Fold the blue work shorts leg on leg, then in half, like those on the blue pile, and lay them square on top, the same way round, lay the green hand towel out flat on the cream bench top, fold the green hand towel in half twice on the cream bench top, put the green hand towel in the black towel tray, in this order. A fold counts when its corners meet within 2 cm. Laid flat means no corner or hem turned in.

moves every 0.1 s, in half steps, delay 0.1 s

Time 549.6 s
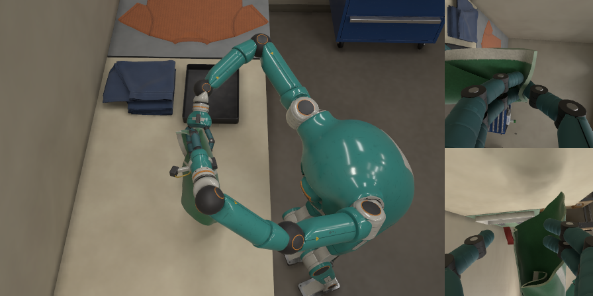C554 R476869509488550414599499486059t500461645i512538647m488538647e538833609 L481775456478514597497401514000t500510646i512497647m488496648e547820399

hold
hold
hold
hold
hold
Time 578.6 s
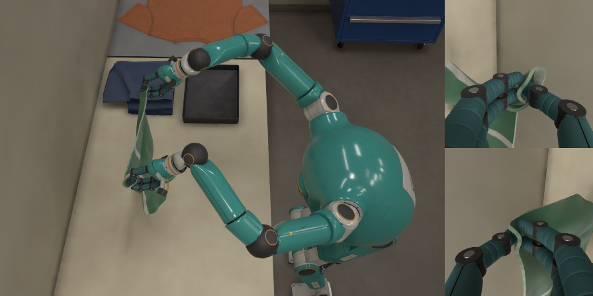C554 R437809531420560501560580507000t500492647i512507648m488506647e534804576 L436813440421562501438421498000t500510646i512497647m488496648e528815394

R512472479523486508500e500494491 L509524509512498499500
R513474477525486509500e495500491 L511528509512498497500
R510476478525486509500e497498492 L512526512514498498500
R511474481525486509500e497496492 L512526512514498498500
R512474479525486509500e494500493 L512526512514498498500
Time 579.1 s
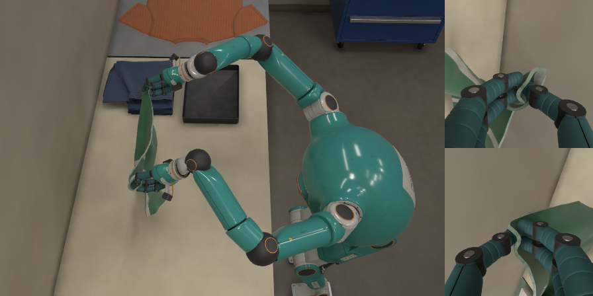C554 R439803526416554503552580529000t500492647i512507648m488506647e534803574 L439819442422563506437423488000t500510646i512497647m488496648e528819390

R512476479525486509500e497498492 L511526514513500499500
R512476479525486509500e501494492 L509526513513500499500
R513476477525486509500e499498493 L511526514514498498500
R513476477525486509500e494502493 L513524515514498498500
R511478481524486506500 L513524515512498497500
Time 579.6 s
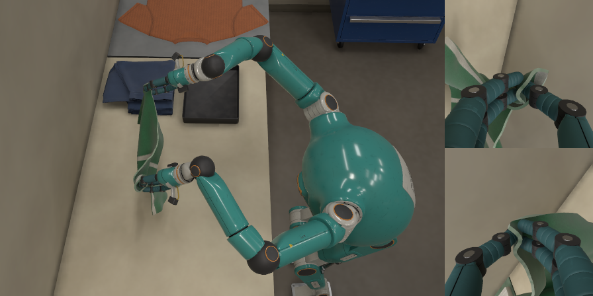C554 R443795519411545503539573556000t500492647i512507648m488506647e533803572 L442827446423562514437426476000t500510646i512497647m488495648e529823385

R511478481525486507500 L513524515514498498500
R512478479525486509500e499498493 L512524517513498499500
R511478476525486509500e493504492 L513524515514498498500
R510480478525488507500e494500489 L514524517517496497500
R512478479527492508500 L514524517519494497500
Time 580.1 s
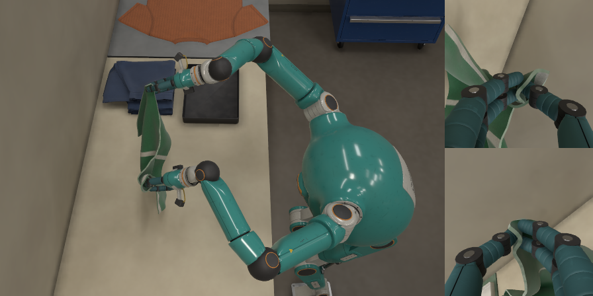C554 R446789514407538501525560576000t500492647i512507648m488505647e533802570 L446833451423561521436431466000t500510646i512497647m488495648e530827382

R512478479527492508500e498494484 L516524518519492497500
R513480477527492508500e493498481 L515522520519492497500
R510480478527494508500e497496481 L514524522519494497500
R510480478528492506500e501492483 L516522523518494499500
R513480477528492506500e498494484 L517522521519492497500
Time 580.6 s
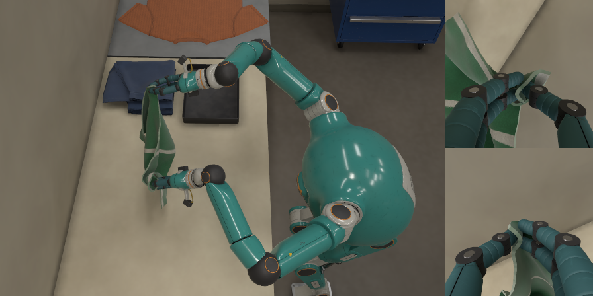C554 R449783508405530503515539591000t500492647i512507648m488505647e532801566 L450840457423558526438440450000t500510646i512497647m488495648e530830380

R512480479527492508500e494500484 L518522523519492497500
R510482478527492508500 L517524525519494497500
R510482478527492508500 L517524525519494497500
R513480477527492508500e498494484 L519522526521492498500
R513482477528494506500e493502481 L519520526521492498500
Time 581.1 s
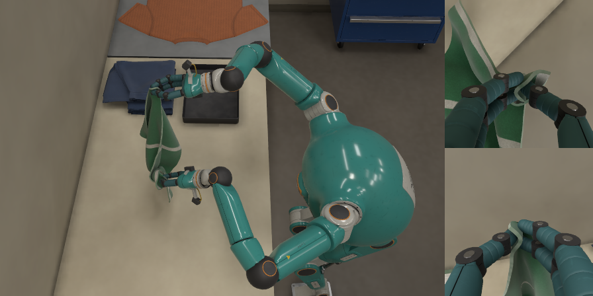C554 R452778502403523503506514599000t500492647i512507648m488505647e532799562 L454846463422554531441451436000t500510646i512498647m488495648e529834379

R510484478528494506500 L518520528519492497500
R509484480527492508500 L518522528519494497500
R511486481525492507500 L517520525516494498500
R508488482522494505500 L514516522513494499500
R507490485515496505500 L510512516510496498500
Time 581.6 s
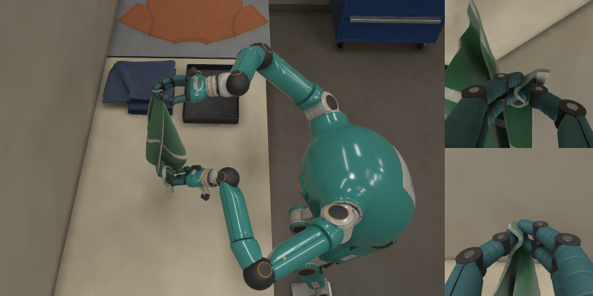C554 R455773496401517502500490600000t500492647i512507648m488504647e532798558 L459851470421550535444464425000t500510646i512498647m488495648e527839381

R504494491510496502500e495504496 L508508510507498499500
R502496496e493506497 L504504506504498500500
R500500500502500501500 L501502503
hold
hold
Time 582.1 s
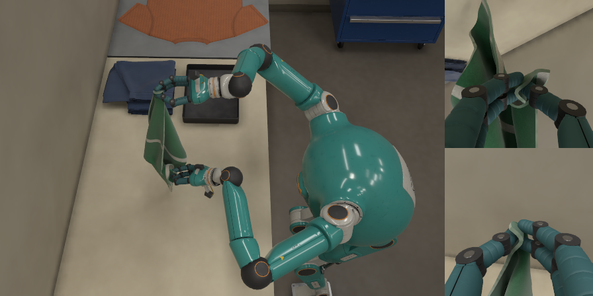C554 R456771493401514500497480598000t500492647i512507648m488504646e531798557 L461854473420548536447470421000t500510646i512498647m488495648e526841382

hold
hold
hold
hold
hold
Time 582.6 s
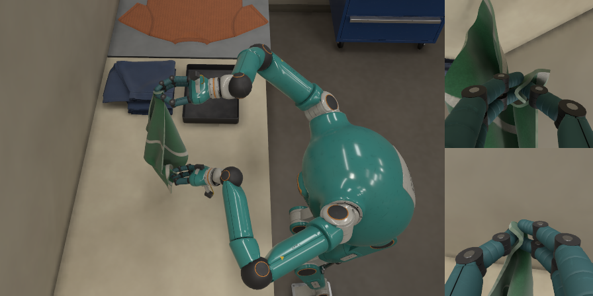C554 R456771493401514500498479598000t500492647i512507648m488504646e531798557 L461854473420548536447470421000t500510646i512498647m488495648e526841382

L504496495t500488494i500508496m500509495
L511494490t500503498i500492499m500494498
L518492484t500521500i500476501m500480500e516484483
L522490479t500527500i500470500m500474499e521482479
L527488475t500527500i500474500m500475500e522492475
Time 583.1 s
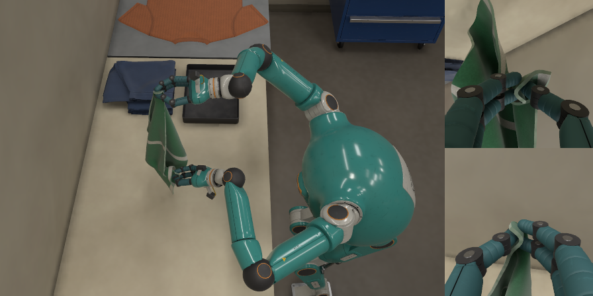C554 R456772493401514500498479598000t500492647i512507648m488504646e531799557 L463853471420548536447470421005t500514645i512492646m488491646e528839379

L531490470498500499500t500515499i500481499m500480499e527492470
L535490467t500506500m500488500
L535488467
L533490467
L528494467500502500500
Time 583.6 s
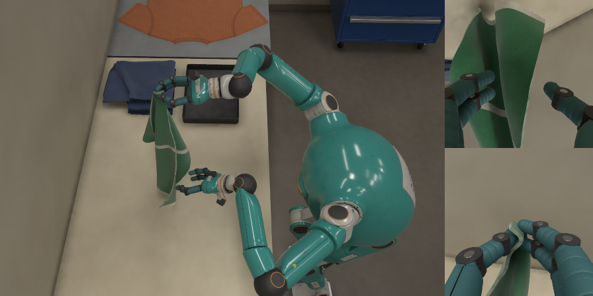C554 R456771493401514500498479598000t500492647i512507648m488504646e531799557 L472850463420548535447469421059t500539646i512463646m488463647e535836371

L519498467503506499500
L512500468505512498500
L510502469505514498500
L509502471505516498500
L508506473505516498500
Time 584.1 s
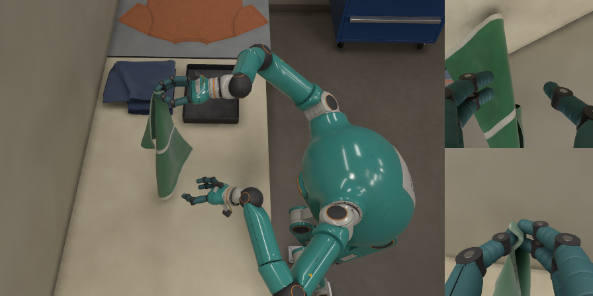C554 R456771493401514500498479598000t500492647i512507648m488504646e531799557 L477849454423548542441472424060t500539646i512462646m488462647e548836361

L506508472505516498500
L507510475506516496500
L505510474506516496500
L504514476505516498500
L504516476507516499500
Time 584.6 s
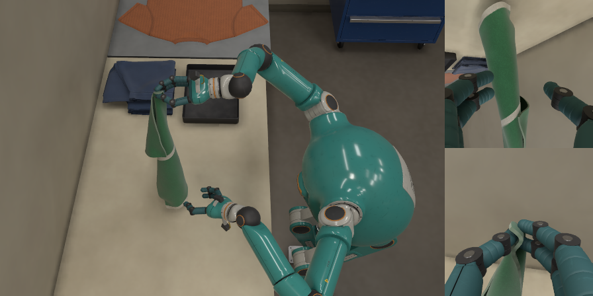C554 R456771493401514500498479598000t500492647i512507648m488504646e531799557 L480851447432547556429477433060t500539646i512462646m488462647e562835355

L503516475507514499500
L502518477505514498500
L501520478505516498500
L500522480505516498500
L499522482505514498500
